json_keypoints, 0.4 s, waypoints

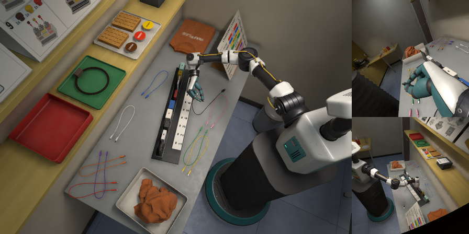R 278 -473 241, -35 84 -42, 93 38 0, 0, tips 17 38 124, 16 56 126, 6 45 66, -10 42 59, -22 40 54. Base. Camera 646 123 1352, -16 -42 -89, -95 31 2
{"arm": {"points": [319.4, -574.1, 291.3, 268.7, -476.9, 241.4, 287.2, -469.4, 241.3], "thumb": [16.9, 37.8, 124.1], "index": [16.5, 56.2, 125.7], "middle": [6.5, 44.6, 65.9], "ring": [-10.3, 41.7, 59.0], "little": [-21.9, 40.3, 53.6]}, "base": [0.0, 0.0, 0.000]}

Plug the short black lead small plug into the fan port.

{"arm": {"points": [351.1, -545.3, 291.8, 297.7, -449.7, 241.8, 315.9, -441.5, 241.8], "thumb": [17.4, 42.2, 122.7], "index": [16.8, 51.2, 123.8], "middle": [6.4, 44.6, 66.0], "ring": [-10.4, 41.8, 59.0], "little": [-21.1, 41.2, 52.8]}, "base": [-12.8, -15.9, -0.026]}
